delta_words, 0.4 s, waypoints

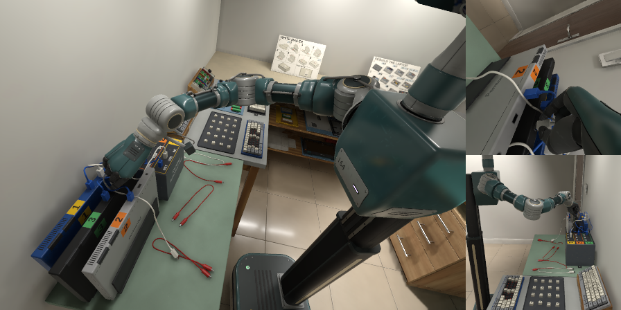R -225 486 371, -49 87 9, -25 -4 -97, 0, tips 10 45 121, 15 67 127, 7 45 63, -10 43 56, -22 42 51. Base. Camera 716, 11 68 73, 99 -16 0

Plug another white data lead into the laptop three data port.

R left 5 up 10 near 3 tipaway 1 ccw 3 tipright 2t505500501i502482496m499500499r499500499l500500500 B500500500
